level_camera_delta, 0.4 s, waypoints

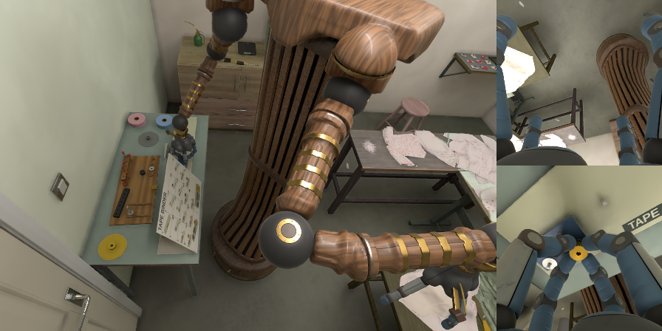R -255 1292 1023, 1 100 0, 97 -1 23, 19, tips 0 -20 178, 19 0 178, 0 19 177, -20 0 178. L 535 737 192, 0 100 0, -91 0 -42, 195, tips 0 110 179, 110 0 179, 0 -110 179, -110 0 179. Base. Camera 1339, 8 79 60, 100 -10 0

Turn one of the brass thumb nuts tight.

R500499500500597501485t500509495i486500493m500490494r514500493 L500500499500500500500
